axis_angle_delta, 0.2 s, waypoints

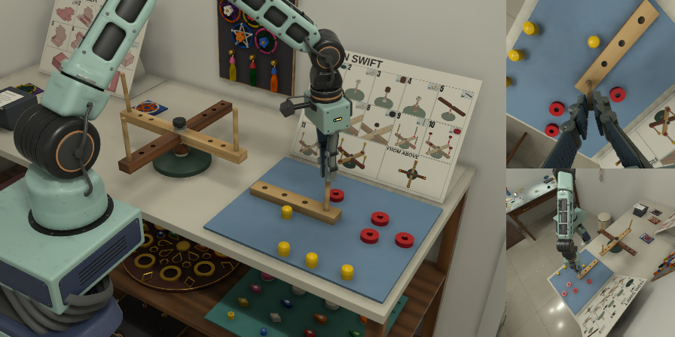R 470 -313 914, 8 -6 -100, 63 78 0, 10. Base. Camera -554 -721 1610, 73 43 -54, 50 -86 0

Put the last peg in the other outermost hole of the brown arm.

position: 0.1 0.1 1.8; gripper: 0.0
base: 0.0 0.0 0.0
